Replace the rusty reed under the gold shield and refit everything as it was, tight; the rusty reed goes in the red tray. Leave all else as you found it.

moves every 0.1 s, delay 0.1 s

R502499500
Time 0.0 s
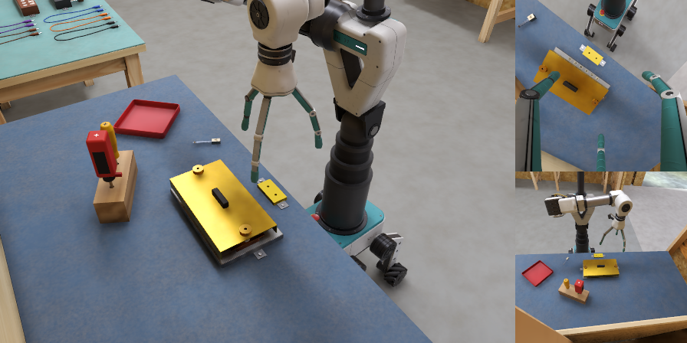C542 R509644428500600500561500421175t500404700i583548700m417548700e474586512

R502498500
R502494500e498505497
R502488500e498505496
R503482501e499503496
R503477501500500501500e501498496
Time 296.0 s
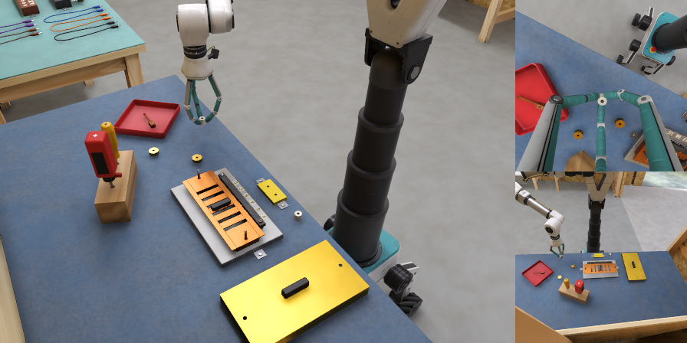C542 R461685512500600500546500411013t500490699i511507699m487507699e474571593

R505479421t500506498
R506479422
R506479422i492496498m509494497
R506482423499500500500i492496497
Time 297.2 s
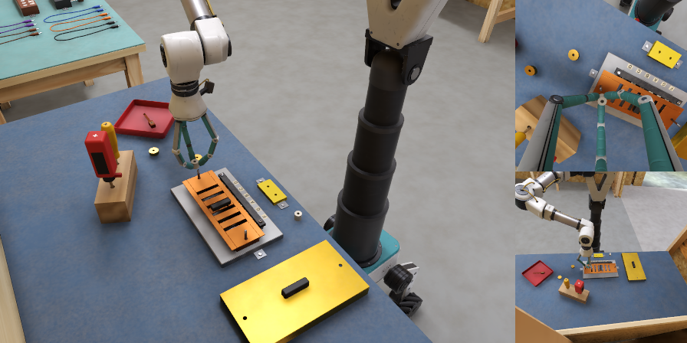C542 R462678458500600500546500411012t500490699i511507699m487507699e458575545

hold
hold
hold
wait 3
R502499501
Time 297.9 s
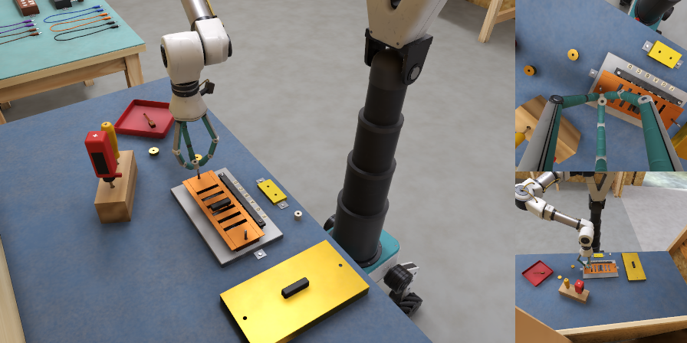C542 R462678458500600499546499411012t500490699i511507699m487507699e458576545

R502501503
R503503504
R503504505
R503504505500499500500
R503503506
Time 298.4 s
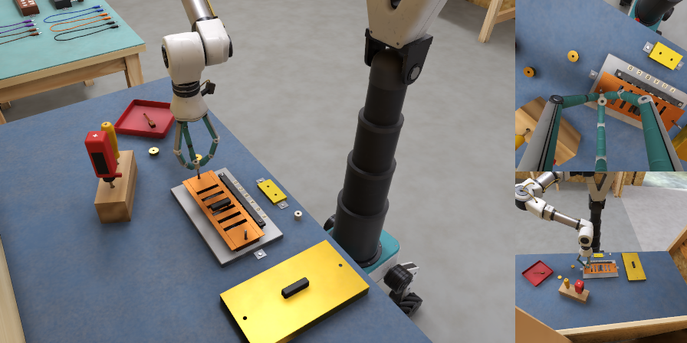C542 R463679459500600499546499411012t500490699i511507699m487507699e458576546

R503503505
R503504504
R502504502
R502504500
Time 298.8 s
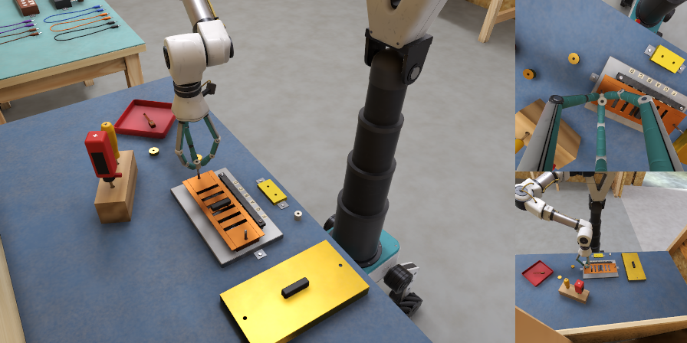C542 R463681460500600499547499412012t500490699i511507699m487507699e458577547

hold
R502502499
R502502500
R501502500t499506498i491497497m511493495
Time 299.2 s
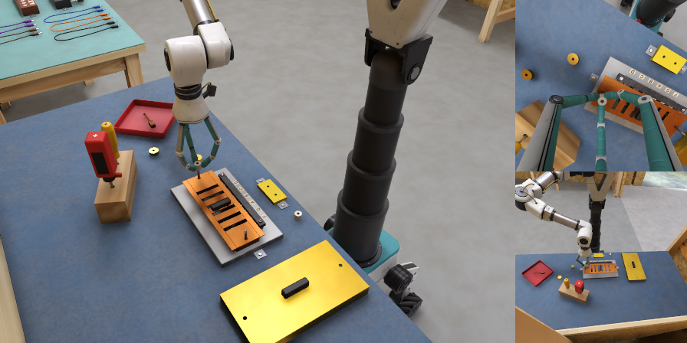C542 R463682460500600499547499412012t500490699i511507699m487507699e458577547

R501502500
R501502500
R501503500
R501504500
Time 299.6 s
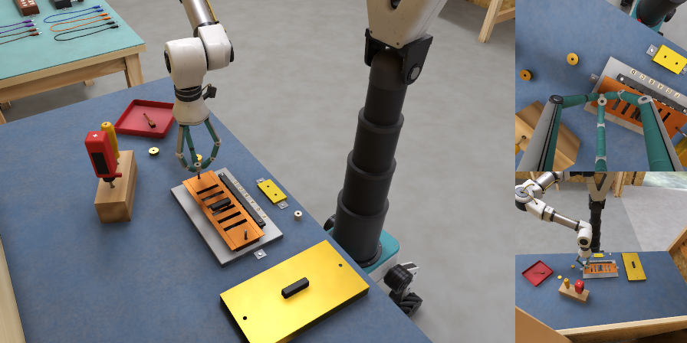C542 R463683461500600499547499412012t500490699i511507699m487507699e458578547

R501505500
R502505500
R502505500
R502505500
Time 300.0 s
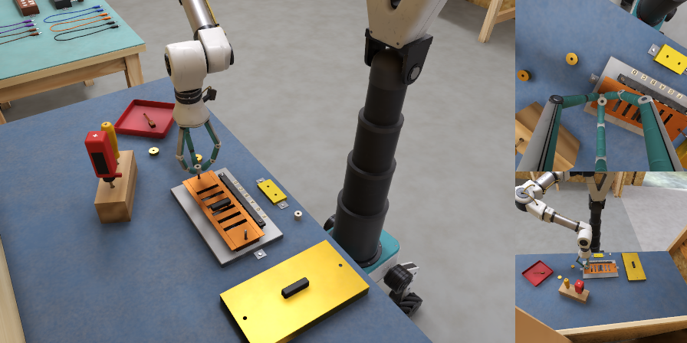C542 R463685461500600499547499412012t500490699i511507699m487507699e458579546

R501506500i492496497m511494496
R501506500
R501506500
R502506500
